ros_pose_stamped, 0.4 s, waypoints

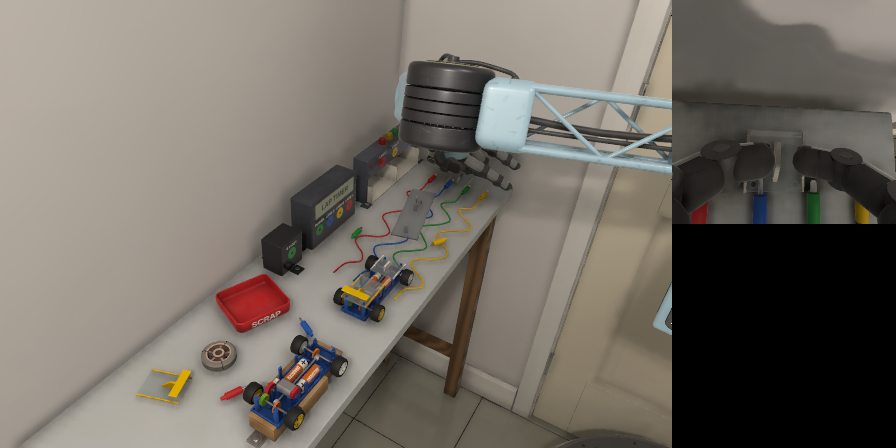R 713 -259 25, -10 -50 -86, -98 -11 18, 12, tips 0 -19 158, 30 124 157, 0 17 160, -30 125 157. Camera 141 865 730, 54 -61 -58, -74 -67 1
pose: {position: {x: 0.7134, y: -0.2592, z: 0.0253}, orientation: {x: 0.733, y: -0.626, z: 0.128, w: 0.233}}
gripper: {position: 0.0124}
thumb: {thumb_x: 0.0000, thumb_y: -0.0190, thumb_z: 0.1578}
index: {index_x: 0.0303, index_y: 0.1243, index_z: 0.1569}
middle: {middle_x: 0.0000, middle_y: 0.0167, middle_z: 0.1603}
ring: {ring_x: -0.0303, ring_y: 0.1246, ring_z: 0.1570}

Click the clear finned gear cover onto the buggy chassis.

pose: {position: {x: 0.7136, y: -0.2589, z: 0.0093}, orientation: {x: 0.733, y: -0.626, z: 0.129, w: 0.232}}
gripper: {position: 0.0126}
thumb: {thumb_x: 0.0000, thumb_y: -0.0198, thumb_z: 0.1580}
middle: {middle_x: 0.0000, middle_y: 0.0172, middle_z: 0.1604}
ring: {ring_x: -0.0303, ring_y: 0.1244, ring_z: 0.1572}
